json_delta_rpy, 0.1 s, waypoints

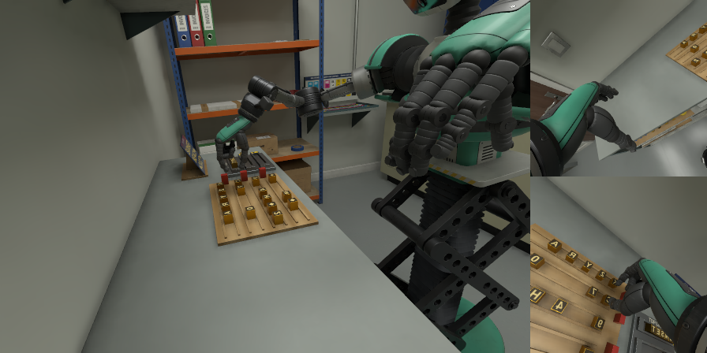R 596 -119 82, 0 0 -100, 100 5 0, 16, tips 15 25 124, 15 69 126, 7 44 74, -10 41 66, -21 39 59. L 402 360 234, 0 0 -100, -100 0 0, 96, tips 15 12 123, 21 -106 124, 4 -106 125, -12 -107 122, -28 -104 102. Camera 623 563 317, -15 -91 -37, -98 19 -8

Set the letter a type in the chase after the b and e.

{"right": {"position": {"x": 20.9, "y": 99.8, "z": -1.1}, "rotation": {"roll": -0.3, "pitch": -0.8, "yaw": -0.3}, "grip": 0.17, "thumb": {"thumb_x": 0.1, "thumb_y": -1.4, "thumb_z": 0.0}, "index": {"index_x": 0.8, "index_y": 0.5, "index_z": -0.7}, "middle": {"middle_x": 0.0, "middle_y": -0.6, "middle_z": -0.3}, "little": {"little_x": -0.4, "little_y": 0.0, "little_z": -0.6}}, "left": {"position": {"x": -0.1, "y": -0.5, "z": -0.3}, "rotation": {"roll": 0.1, "pitch": -0.3, "yaw": 0.0}}}
